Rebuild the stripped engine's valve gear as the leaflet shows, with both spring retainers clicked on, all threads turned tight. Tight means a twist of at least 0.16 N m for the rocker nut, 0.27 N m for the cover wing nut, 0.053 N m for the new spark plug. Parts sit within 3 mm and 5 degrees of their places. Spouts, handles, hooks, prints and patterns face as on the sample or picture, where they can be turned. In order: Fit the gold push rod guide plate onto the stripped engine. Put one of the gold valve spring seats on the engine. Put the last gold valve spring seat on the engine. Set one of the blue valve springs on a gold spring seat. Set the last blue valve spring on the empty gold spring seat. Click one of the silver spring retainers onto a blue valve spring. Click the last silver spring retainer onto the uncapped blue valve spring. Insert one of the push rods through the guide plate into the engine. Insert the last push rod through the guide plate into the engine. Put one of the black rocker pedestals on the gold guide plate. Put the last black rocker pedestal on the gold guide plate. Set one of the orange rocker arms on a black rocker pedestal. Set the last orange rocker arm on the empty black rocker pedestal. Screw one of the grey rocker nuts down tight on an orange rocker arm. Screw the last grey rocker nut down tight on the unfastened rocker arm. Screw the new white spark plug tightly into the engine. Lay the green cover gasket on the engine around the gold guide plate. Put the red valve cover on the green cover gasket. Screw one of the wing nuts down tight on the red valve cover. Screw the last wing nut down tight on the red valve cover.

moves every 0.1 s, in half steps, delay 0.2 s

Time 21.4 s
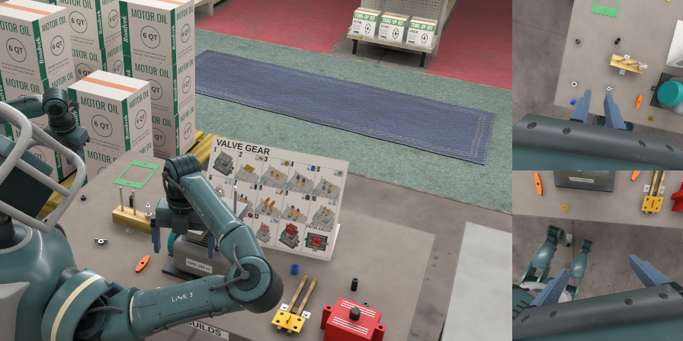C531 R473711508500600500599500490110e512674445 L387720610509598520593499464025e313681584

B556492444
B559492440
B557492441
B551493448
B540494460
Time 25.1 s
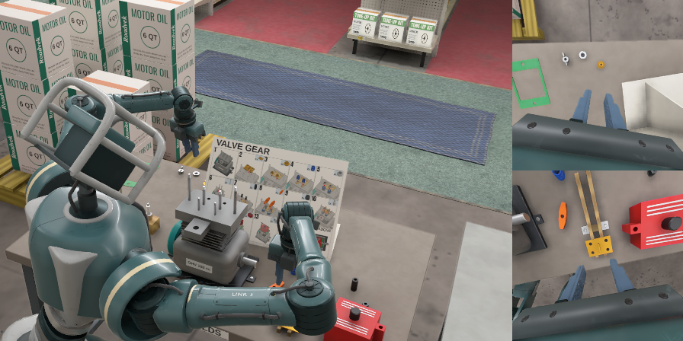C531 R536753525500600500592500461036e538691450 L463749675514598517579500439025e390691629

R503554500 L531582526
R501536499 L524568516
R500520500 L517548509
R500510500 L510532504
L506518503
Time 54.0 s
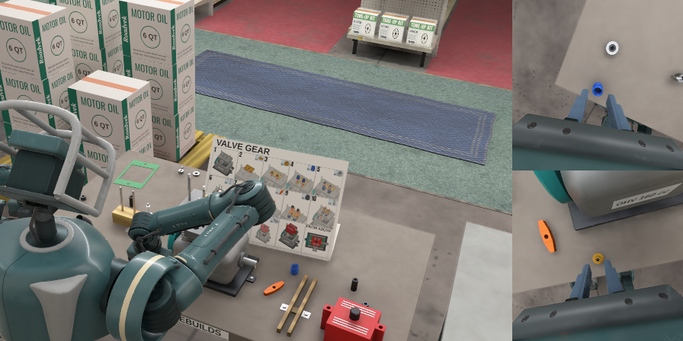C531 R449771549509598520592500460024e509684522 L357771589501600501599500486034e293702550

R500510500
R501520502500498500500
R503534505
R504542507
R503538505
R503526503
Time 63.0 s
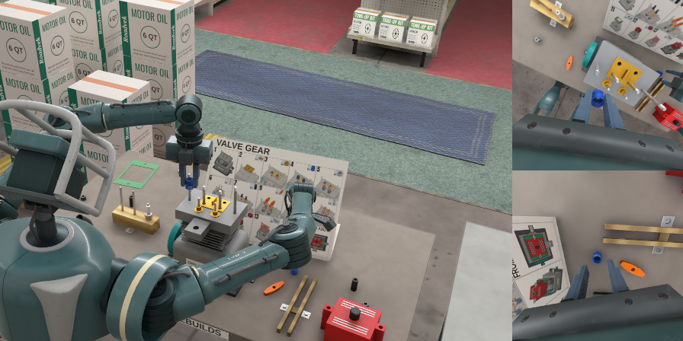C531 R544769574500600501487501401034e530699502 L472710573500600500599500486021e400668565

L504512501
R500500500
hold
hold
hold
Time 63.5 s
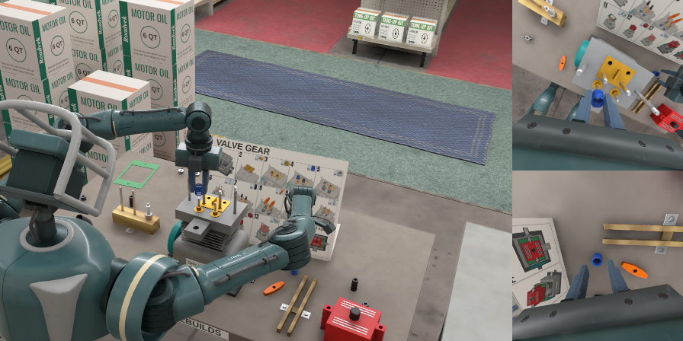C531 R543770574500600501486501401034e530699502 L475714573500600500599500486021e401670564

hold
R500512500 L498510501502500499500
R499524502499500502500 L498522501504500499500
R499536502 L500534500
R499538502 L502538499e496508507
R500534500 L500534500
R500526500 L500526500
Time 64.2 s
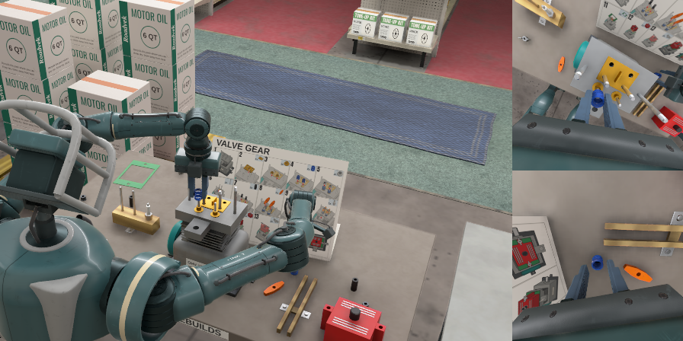C531 R543777575499600500486500401034e529702504 L475720573501600502599500486021e400672566

R500516500 L500520500
L500516500
L500514500
L500514500
L500510500
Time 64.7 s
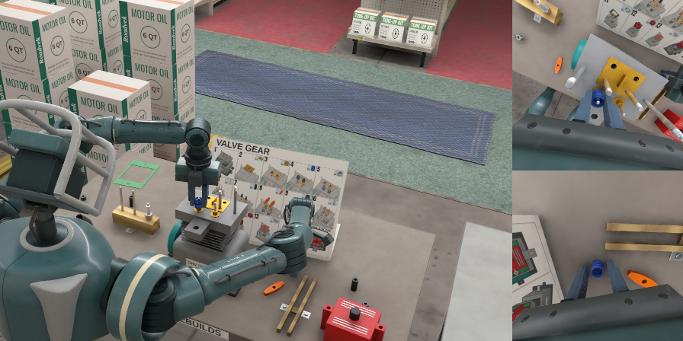C531 R543780575499600500486500401034e529704504 L475725573501600502599499486021e400673568

hold
hold
R500500500500500500466 L500502500502500499510
L500502500502500499509
hold
hold
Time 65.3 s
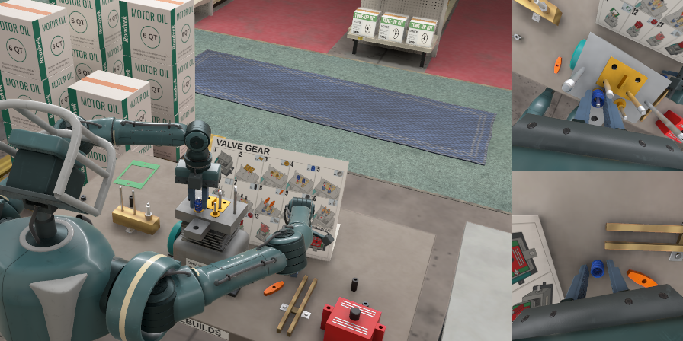C531 R543780575499600500486500401026e529704504 L475727573501600503599499486028e399674568

hold
hold
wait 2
R500486500 L500484500
R500466500500496500500 L498468501
R497436497500488500500 L496452499
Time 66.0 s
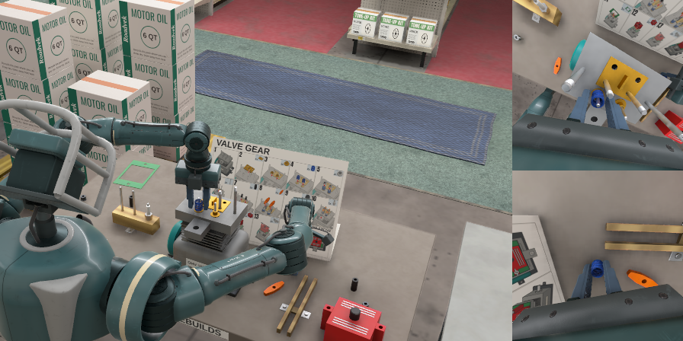C531 R543780575499600500486500401021e529704504 L475726573501600503599499486030e399673568

R493414489500480500500 L489446497
R487396483500476500500e513442470 L472452497e473470499
R483394476500474500500 L451470496e450472513
R477394469498472501500 L425490497498500501500e425478528
R472398466498474501500 L405506502498498501505e405488538
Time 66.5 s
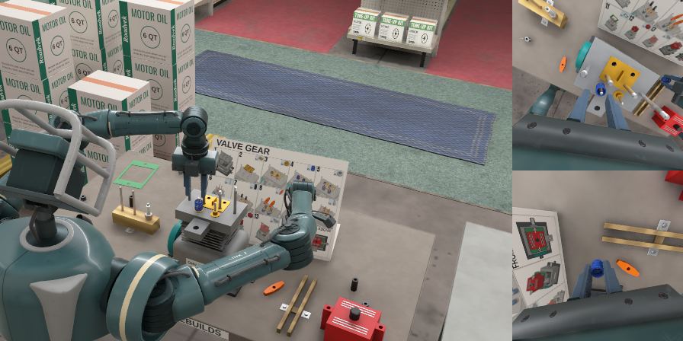C531 R541760572500600501501501400021e532692497 L471715573501600503599499486030e394667568

R467400463500476500500 L394522507e394498538
R461402461500476500500 L393532512e395506532
R454406458498476501500 L397540517e398514527
R448410460498478501500 L398544521e400520522
R441414464498478501500 L398546523e401524516
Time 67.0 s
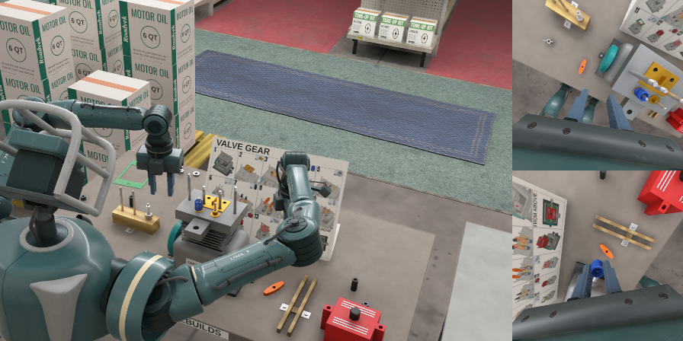C531 R533734562500600501524501403021e534681486 L446719574502600503599499487035e367667576

R431420467498478501500 L401548524498500501500e403530509
R423430475500480500500 L404552528e406534504
R418442487500482500500 L405554531e411538499
R414460502498482501500 L407554533e413538492
R411476515499484502500 L408556535499502502500e416540487
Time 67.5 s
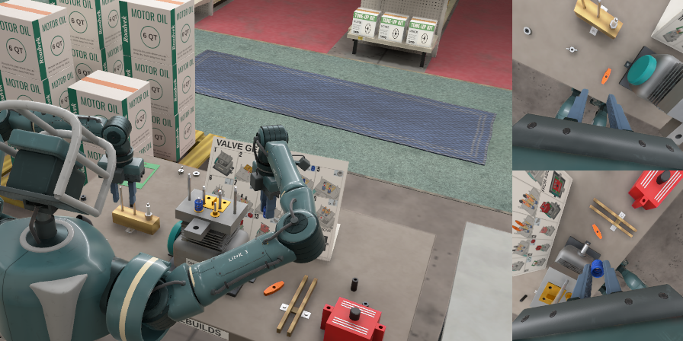C531 R515713554500600501542501409021e532672483 L420732581502600502599499487035e341675579

R413494531501484502500 L410556536e419542482
R419510544500484500500 L410558536498500501500e422542477
R431522551500486500500 L411558538e429540473
R447524549501490502500 L411558540
R464522536501492502500 L414560542
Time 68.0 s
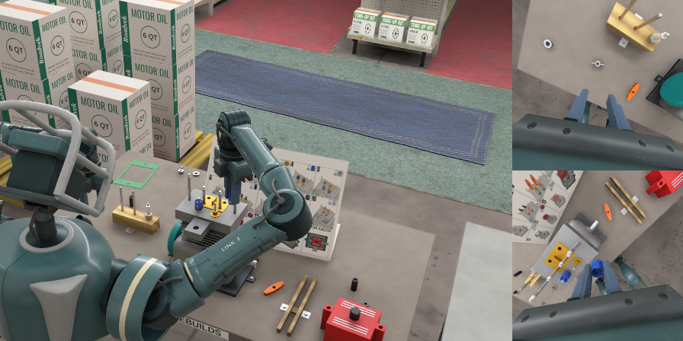C531 R493710561500600500555500417021e524668496 L396747591501600501599499487035e320686573

R479514524 L416560543
R489508513502496499500 L416560543
R496504507 L421560544
L430554539
L443544534499500502500
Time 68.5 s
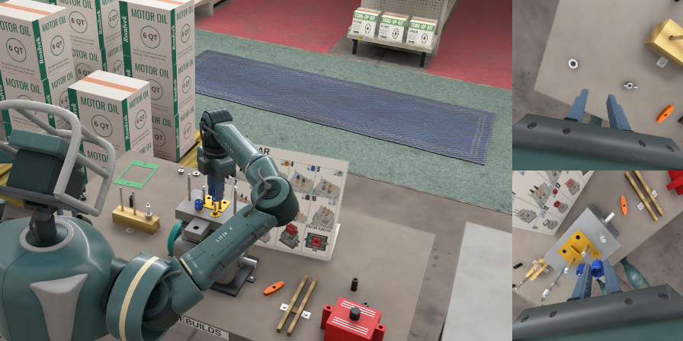C531 R486714568500600500560501420021e520669502 L373762602501600501599499487035e307696565

L459530525
L474520517500500500500e497500497
L486512510
L495504505
hold
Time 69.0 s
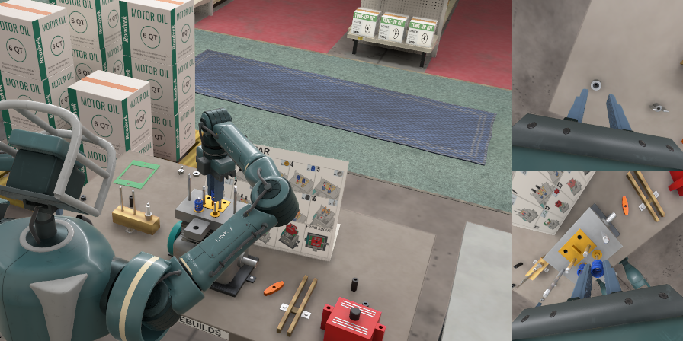C531 R486714568500600500560501420021e520669502 L361772609501600500599499486035e304698563

L500500500
hold
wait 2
R501510502 L500508500
R501520504501500498500 L500520500
R501532504 L501536502
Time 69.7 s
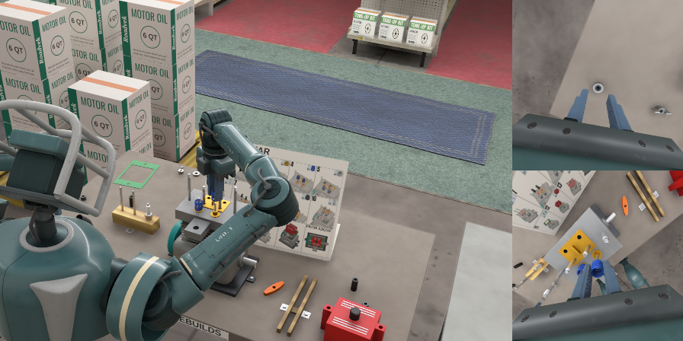C531 R486715569500600501560501420021e520669502 L361772609501600500599499487035e304698564

R501538502 L502544501502500499500
R500536500 L502538499
R500526500 L500526500
R499520498 L500512500
R500516500 L500504500
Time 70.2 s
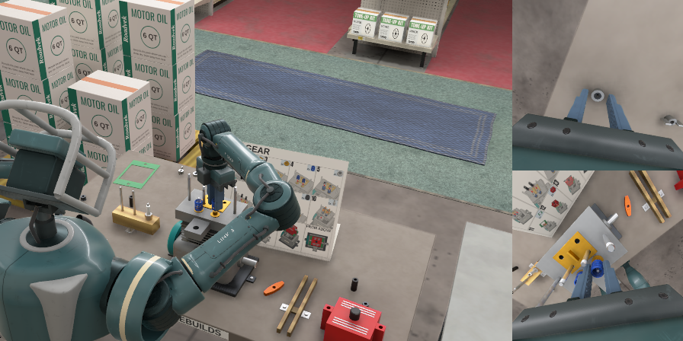C531 R486723569501600501560500420021e522672503 L361781610501600501599499487035e306701565

R500514500
R500514500
hold
hold
R500504500500500500510 L500500500500500500465
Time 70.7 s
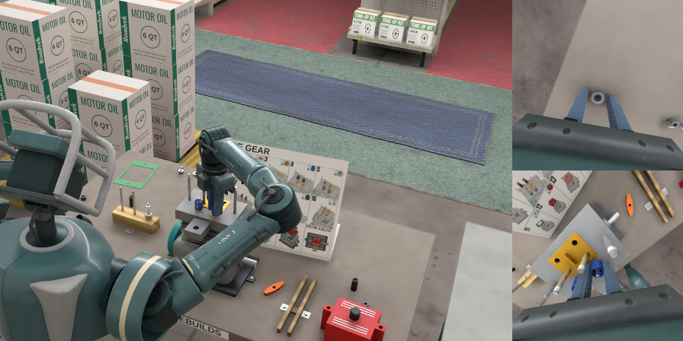C531 R486726569501600501560501420021e522674503 L361782610501600501599499487035e306701565

R500504500500500500509
hold
hold
hold
R500502500
hold
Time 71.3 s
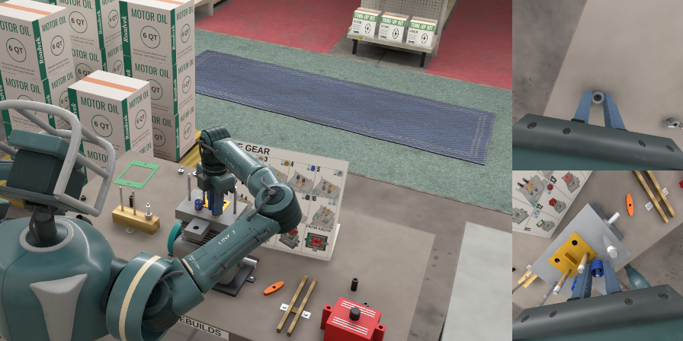C531 R486727569501600501560501420028e522674503 L361782610501600501599499486022e306701565

hold
hold
R500488500 L502486499
R500474500 L505468497
R501458496500498500500e494478491 L522450490
R504450491502494501500 L540438481
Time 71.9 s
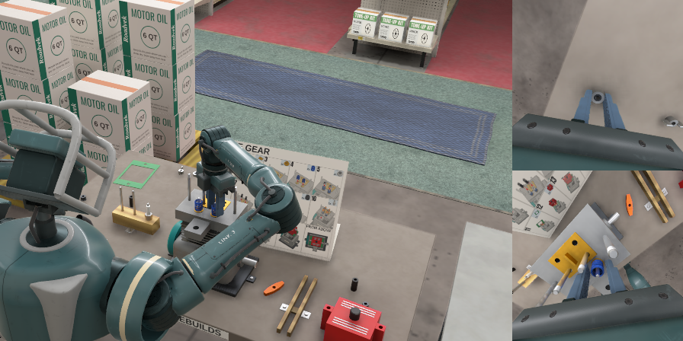C531 R486724569501600501560500420030e522673503 L362779609501600501599499486022e305700565

R515452479504488501500 L559428472e521472515
R528464466506484500488 L572424466
R547478459508480500500 L578426465
R563490458508476500500 L582428466
R581504464508474500500 L584430465
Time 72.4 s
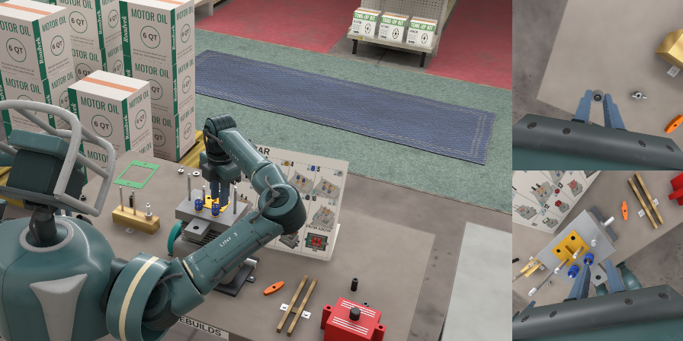C531 R492714562500600506569504428018e526670494 L377761602501600501599499486022e310694568

R592516471510472497500 L586432465e560456530
R590524482510474497500 L588434464
R580526491508476498500 L586436467
R560524499506482498500e513520472 L587438469
R538516502504490499500 L591440468
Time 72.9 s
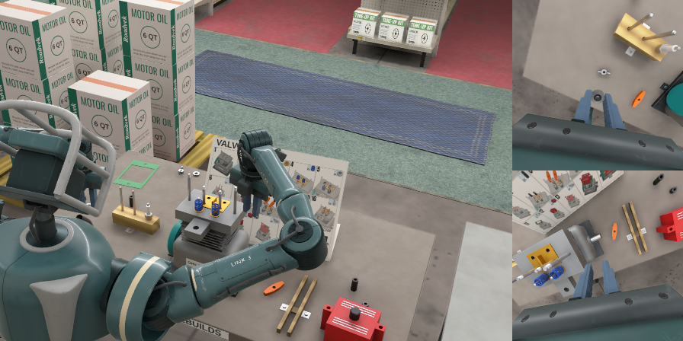C531 R514718556499599514584509446018e536679478 L400743593501600501599500486022e326683576

R517508502 L593442467
L593442469500500500500e589456507
L594444471e591456501
R500500500 L596446470e592464496
L598450472e595470491
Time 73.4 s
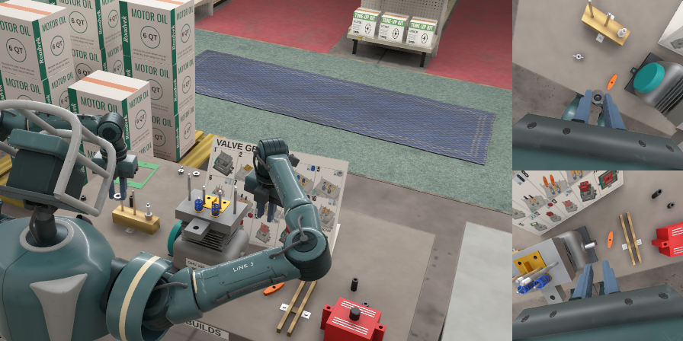C531 R519720556498599516586509450018e536681476 L424727584500600501599500486022e349672579

L600452471
L602456473
L603460477
L606468480
L604476481e607496459
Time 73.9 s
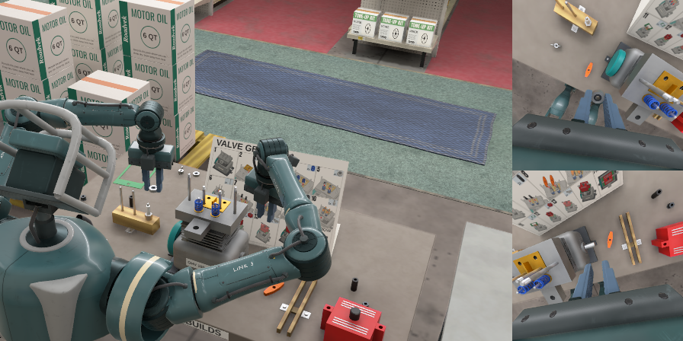C531 R519720556498599516586509450018e536681476 L450715577500600500599500486022e375666575

L597488484e598502455
L583500492
L560514499
L535518501
L515514502
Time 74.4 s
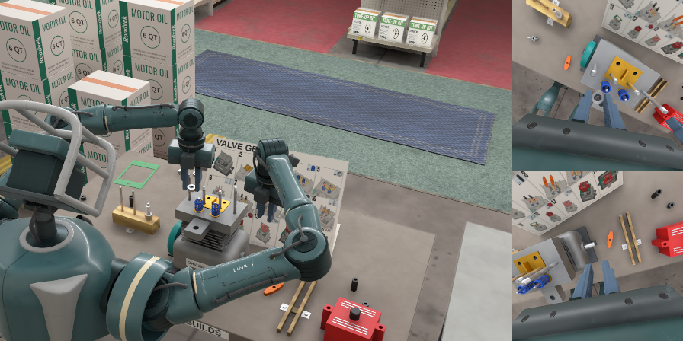C531 R519720556498599516586509450018e536681476 L473713573500600500599500486022e399669565

L504510501
hold
hold
hold
hold
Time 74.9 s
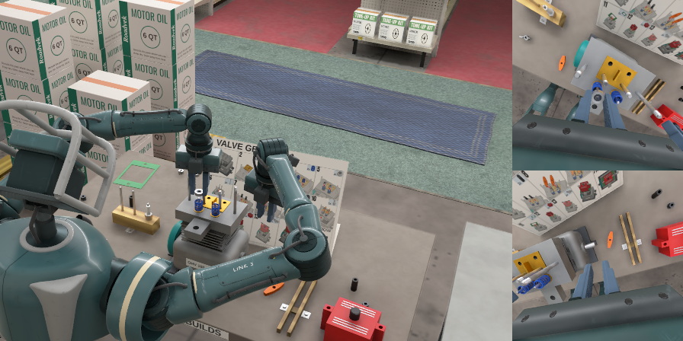C531 R519720556498599516586509450018e536681476 L475715573501600500599500486022e401670565

hold
L498510501
L498520499
L499522498
L500518500
L500518500
L500520500
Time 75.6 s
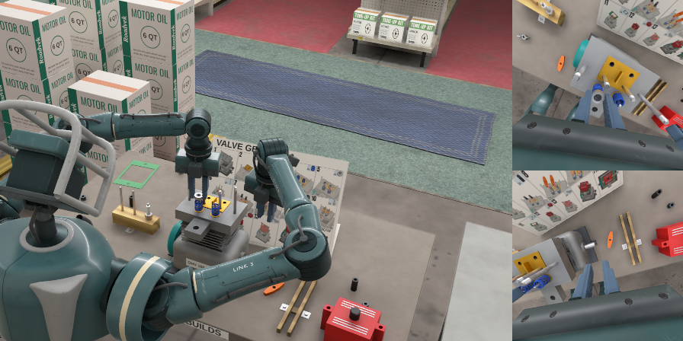C531 R519720556498599516586509450018e536681476 L475719573501600500599500486022e400672566

L500516500
L500518500
hold
hold
hold
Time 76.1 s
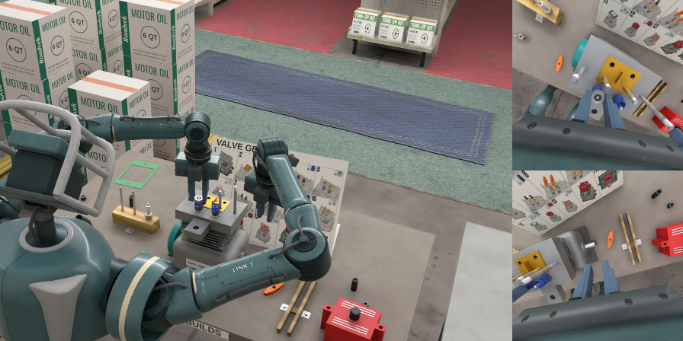C531 R519720556498599516586509450018e536681476 L475721573501600501599499486022e400672567

L498512501
L498506501
L498502501
L498496501
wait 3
L498498501
L498500501501500502510
L498500501501500502509
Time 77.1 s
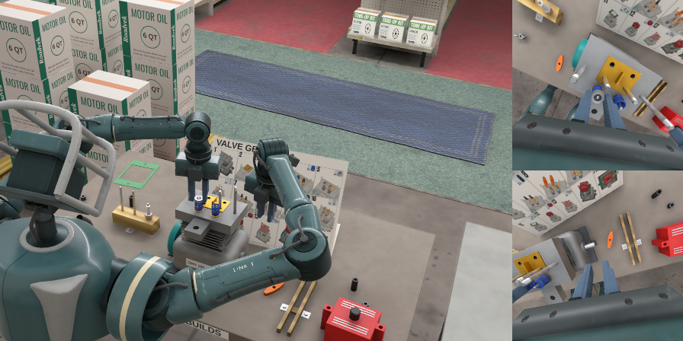C531 R519720556498599516586509450018e536681476 L475721573501600500599499486022e400672567

hold
L502500499500500500500
hold
hold
hold
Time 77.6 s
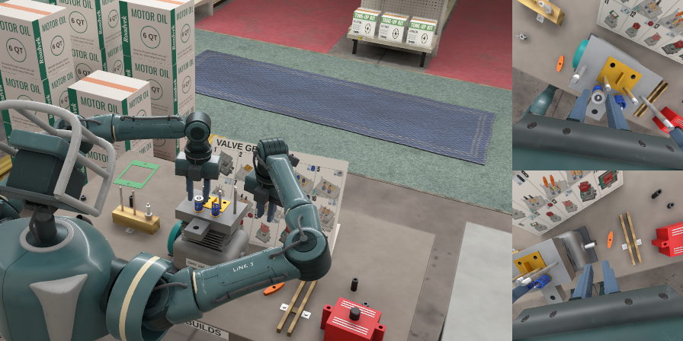C531 R519720556498599516586509450018e536681476 L475721573501600501599499486031e400672566

L500486500
L498466501502502499500e497478488
L489442499507506496500
L478428502511510495500
L461430510513510494500
L450446522514510496504
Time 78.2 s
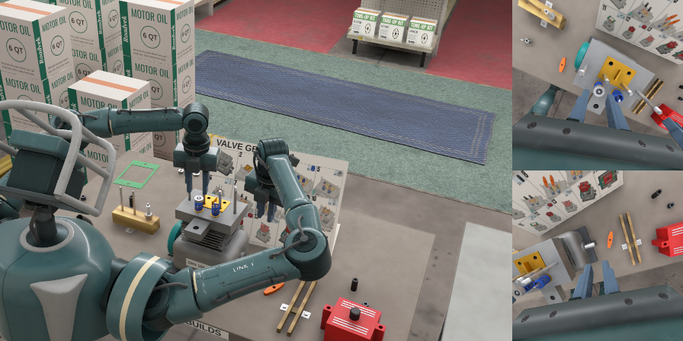C531 R519720556498599516586509450018e536681476 L473710573503600505598498482031e397666565

L436468540515512496500
L428484556517514495500e412482527
L422504572519514495500e404492530
L422518581521516494500e404504530
L429530583521516494500e410516528
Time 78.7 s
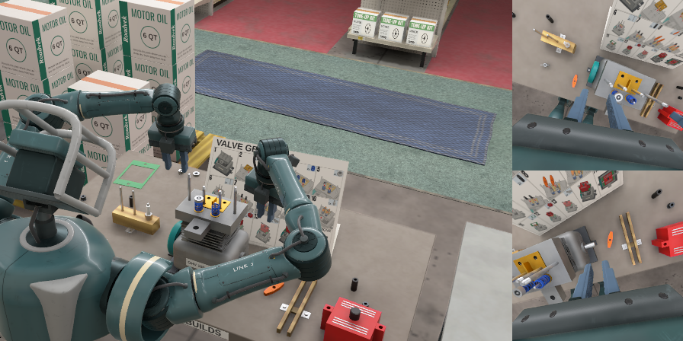C531 R519720556498599516586509450018e536681476 L456702585509598520596497471035e377660570

L438534579522516496500
L456530559518512497500
L473520538512508499500
L488508518
hold
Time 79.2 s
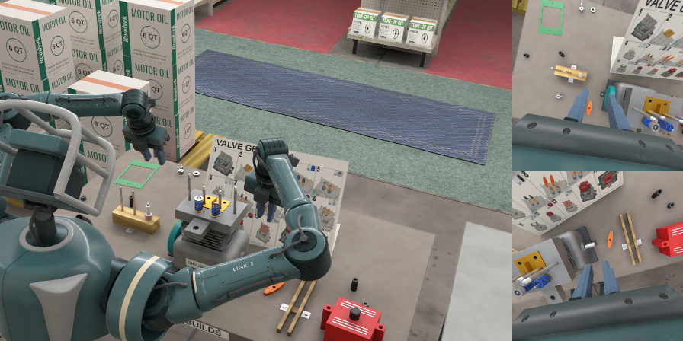C531 R519720556498599516586509450018e536681476 L442709602516593534591499459035e359665576

hold
B501500499
B503500492
B508500479
B515500463
B521499450
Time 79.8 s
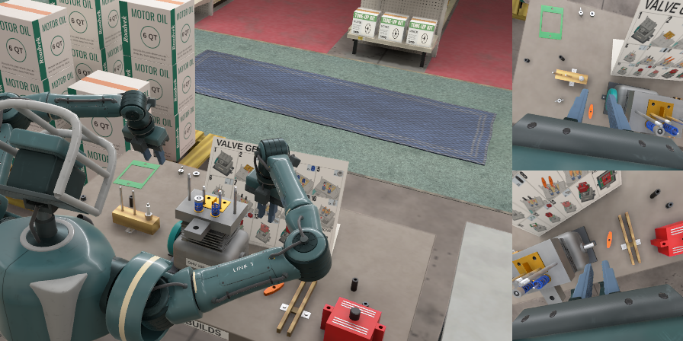C531 R521720554499599516585509448018e537681474 L445709603517592534590500457035e362665578

B525498439
B527498431
B529498426
B530498426
B529498428
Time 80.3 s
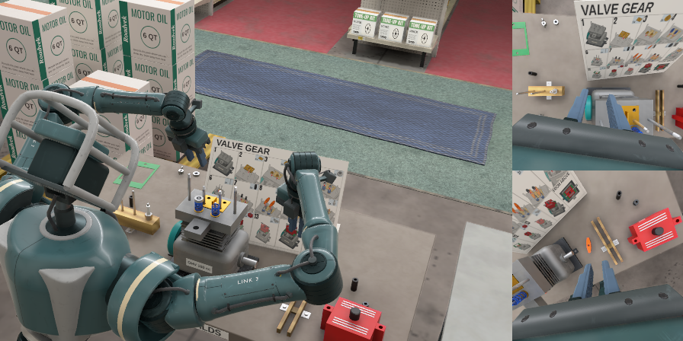C531 R543720538502599516571509430018e540681456 L480710602524592530578500438035e393665597

B526498434
B522499443
B518499456
B512500469
B506500485
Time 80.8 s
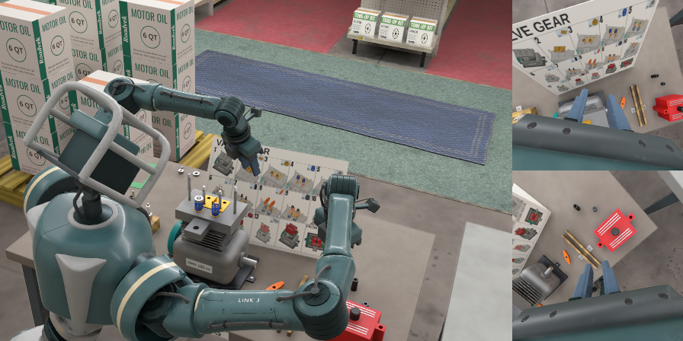C531 R561720517506599515554510416018e540681438 L514710594530593524562500422035e427665608

hold
hold
hold
hold
L487498510
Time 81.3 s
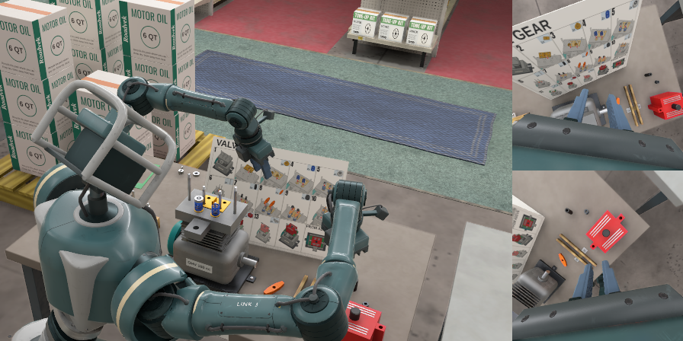C531 R562720514506599515552509415018e539681436 L517710592531592523560500420035e431665609

L471496522500498500500
L447494540
L428496555500496500500
L414498569500496500500e407512536
L411500574499494501500
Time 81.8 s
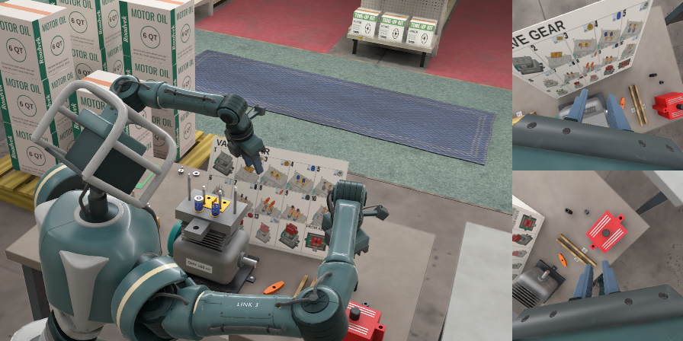C531 R562720514506599515552509415018e539681436 L507709600530592523562500421035e421666614

L412504576499494501500
L415508579499492501500
L417512582500492503500
L420516584500492503500e419534511
L424522586501492501500e425534505
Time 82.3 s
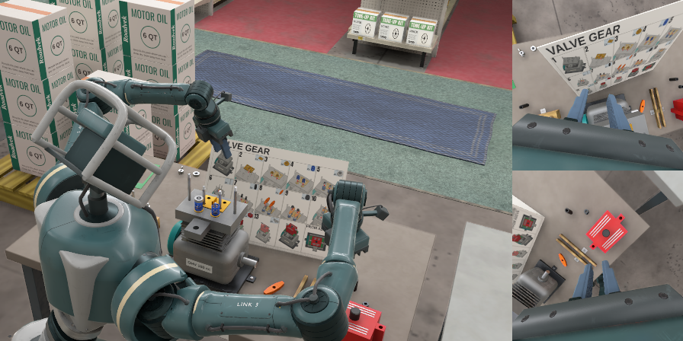C531 R562720514506599515552509415018e539681436 L485710620529593524566499425035e397674621

L429524590500490500500e431538503
L434532590499488501500e441542501
L440538593499488501500e452536499
L447544592501488501500
L454550594501488501500
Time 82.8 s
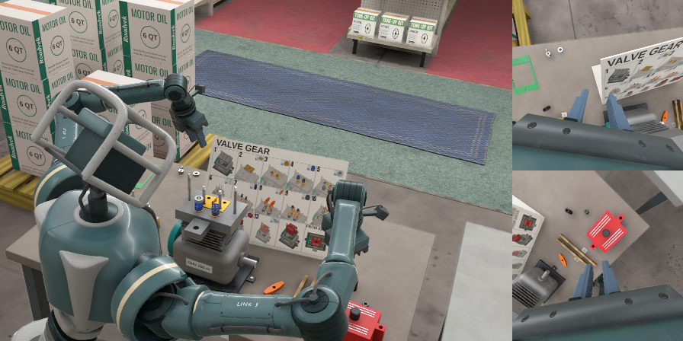C531 R562720514506599515552509415018e539681436 L467718644526593526573499431035e380684622

L461560592500488500500
L470566593500486500500
L480572589503484500500
L490578585503484500500
L498584579501486499500
